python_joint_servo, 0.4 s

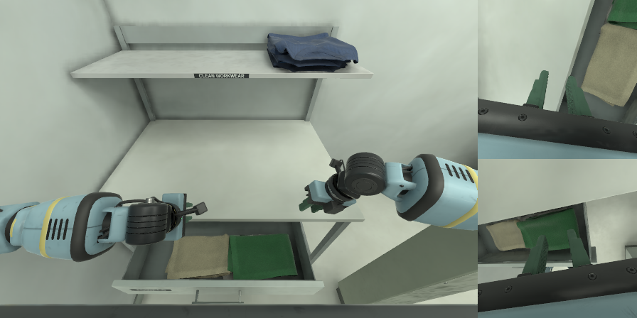R joints 86 60 -85 122 74 -68 63, 422 -215 945, 18 25 -95, 1 -97 -26, 31. L joints 82 48 -94 133 29 -79 0, 419 160 926, 58 -9 -81, -82 -2 -58, 28. Torso joints 487. Base. Head 0 43. Camera 136 0 1416, 73 0 -68, 0 -100 0
right.servo_j([1.509, 1.041, -1.475, 2.123, 1.294, -1.187, 1.107])
right.gripper.move(0.031)
left.servo_j([1.427, 0.846, -1.636, 2.326, 0.504, -1.380, 0.008])
left.gripper.move(0.028)
torso.move(0.487)
base.move(0.000, 0.000, 0.000)
head.move(0.000, 0.749)

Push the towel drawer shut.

right.servo_j([1.511, 1.042, -1.474, 2.124, 1.294, -1.188, 1.108])
left.servo_j([1.352, 0.752, -1.699, 2.405, 0.476, -1.535, 0.126])
